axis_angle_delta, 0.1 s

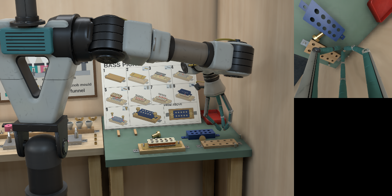R 568 -532 48, 11 -23 -97, 40 -88 25, 11, tips 0 -16 200, 9 5 200, -9 5 200. Base. Camera -1154 -473 653, 95 13 -27, 13 -99 -3

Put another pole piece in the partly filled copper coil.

position: -2.2 6.6 0.4; rotation: 0.92 0.38 -0.01 1.2; gripper: 0.0; thumb: 0.0 0.1 0.0; index: -0.7 -0.1 -0.2; middle: 0.7 0.0 -0.2
base: 0.0 0.0 0.0
